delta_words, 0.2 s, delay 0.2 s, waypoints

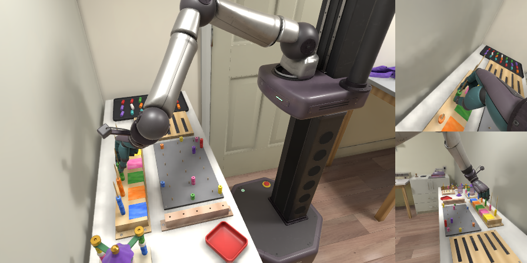R -238 525 554, -30 94 -16, -48 0 88, 3, tips 15 33 125, 16 60 126, 7 44 65, -10 42 58, -22 41 52. Base. Camera 611, -1 59 81, 100 1 0

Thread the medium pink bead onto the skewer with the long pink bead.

R right 0 cw 1 open 10t500494499i499506499m500500508r500498507l500499504 B500500500
